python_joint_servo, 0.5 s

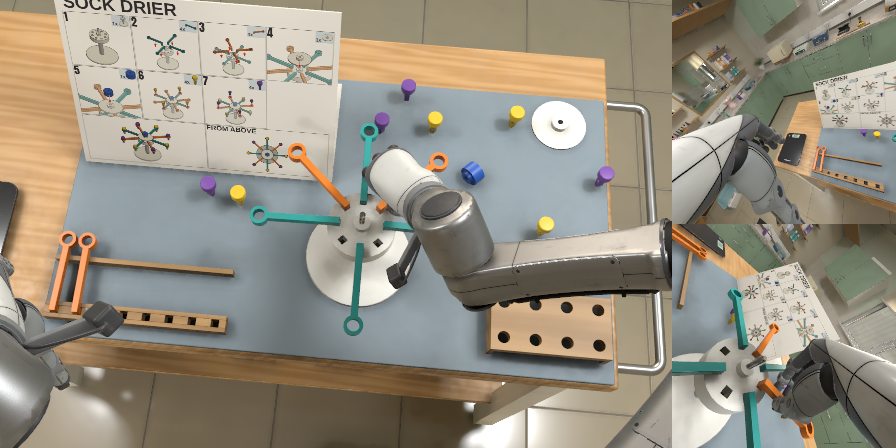R joints 26 98 -62 128 15 -50 76, 518 -502 181, 9 -31 -95, 100 0 9, 5, tips 17 39 135, 25 60 135, 6 60 135, -11 57 130. L joints 107 38 -65 96 -104 96 -101, 559 -49 483, 0 0 -100, -100 0 0, 104, tips 9 10 133, 25 -112 135, 6 -113 135, -11 -113 131. Torso joints 849. Base. Camera 258 -165 1165, 27 -23 -94, -64 -77 1
right.servo_j([0.452, 1.712, -1.083, 2.243, 0.257, -0.873, 1.329])
right.gripper.move(0.005)
right.move_thumb(0.017, 0.039, 0.135)
right.move_index(0.025, 0.060, 0.135)
right.move_middle(0.006, 0.060, 0.135)
right.move_ring(-0.011, 0.057, 0.130)
left.servo_j([1.869, 0.662, -1.130, 1.672, -1.811, 1.670, -1.759])
left.gripper.move(0.104)
left.move_thumb(0.009, 0.010, 0.133)
left.move_index(0.025, -0.112, 0.135)
left.move_middle(0.006, -0.113, 0.135)
left.move_ring(-0.011, -0.113, 0.131)
torso.move(0.849)
base.move(0.000, 0.000, 0.000)

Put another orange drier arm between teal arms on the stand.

right.servo_j([0.446, 1.704, -1.085, 2.238, 0.246, -0.874, 1.332])
right.gripper.move(0.000)
right.move_thumb(0.013, 0.053, 0.130)
right.move_index(0.024, 0.052, 0.132)
right.move_middle(0.006, 0.055, 0.133)
right.move_ring(-0.011, 0.057, 0.131)
